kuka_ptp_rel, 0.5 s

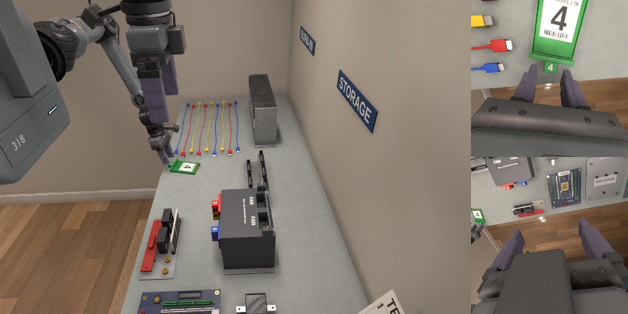R joints 167 14 -135 115 -39 60 -172, 381 -88 597, 0 0 -100, 0 -100 0, 94. L joints 60 94 -129 104 -9 -9 -105, 191 533 46, 20 -5 -98, -25 -97 0, 40. Torso joints 686. Base. Camera 499 -557 806, -1 82 -58, 100 -2 -4

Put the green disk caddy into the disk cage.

L: PTP_REL {A1 -1.46, A2 -3.20, A3 -1.18, A4 -2.36, A5 2.82, A6 0.13, A7 1.45}
